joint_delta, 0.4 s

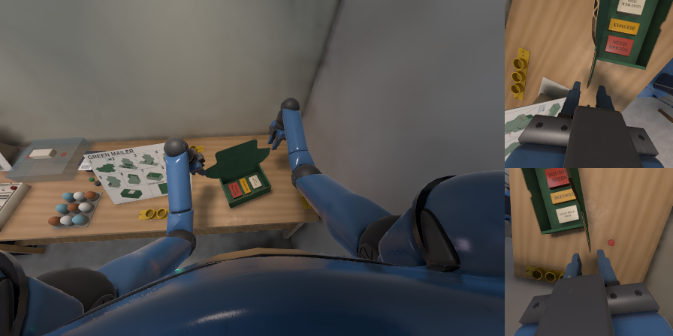R joints 4 39 65 15 -108 -105, 640 -198 223, -7 25 -96, 96 26 0, 32. L joints -3 15 106 9 -109 -68, 541 160 225, 18 -16 -97, -95 -28 -13, 32. Torso joints 787. Base. Camera 98 -11 902, 52 -8 -85, -15 -99 0

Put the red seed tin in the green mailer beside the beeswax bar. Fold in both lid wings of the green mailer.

R484504420492567492488 L499534377505505493488 B500500500
